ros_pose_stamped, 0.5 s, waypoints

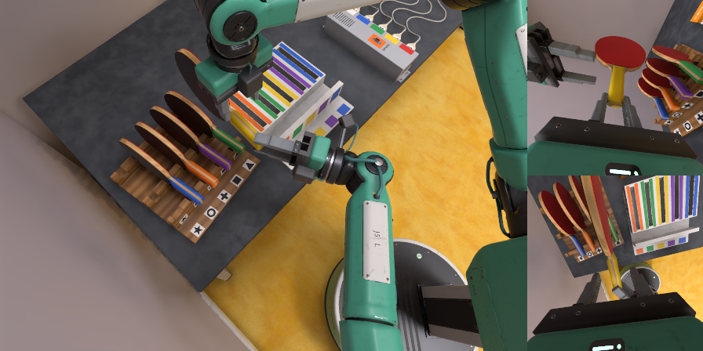R 621 -400 349, 0 0 -100, -76 -65 1, 55. L 583 -349 288, 95 -33 0, 0 -2 -100, 27. Camera 594 -85 828, -3 -35 -94, -100 2 2
right_pose: {position: {x: 0.6214, y: -0.4000, z: 0.3492}, orientation: {x: 0.908, y: -0.419, z: -0.001, w: 0.003}}
right_gripper: {position: 0.0550}
left_pose: {position: {x: 0.5829, y: -0.3491, z: 0.2880}, orientation: {x: -0.414, y: 0.572, z: -0.580, w: 0.406}}
left_gripper: {position: 0.0274}

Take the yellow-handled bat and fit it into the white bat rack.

right_pose: {position: {x: 0.6282, y: -0.3986, z: 0.2830}, orientation: {x: 0.911, y: -0.412, z: 0.001, w: 0.006}}
left_pose: {position: {x: 0.5828, y: -0.3487, z: 0.2886}, orientation: {x: -0.414, y: 0.569, z: -0.583, w: 0.407}}
left_gripper: {position: 0.0000}
